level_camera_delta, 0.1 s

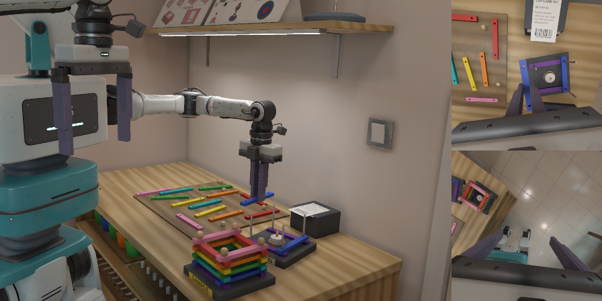R -224 166 764, 0 100 0, -49 0 -87, 128. L 110 431 1259, -1 100 1, 73 1 -68, 17. Base. Camera 572, 1 23 97, 100 -3 0

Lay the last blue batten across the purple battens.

R500500500500500500500 L512504473500499499483 B500500500
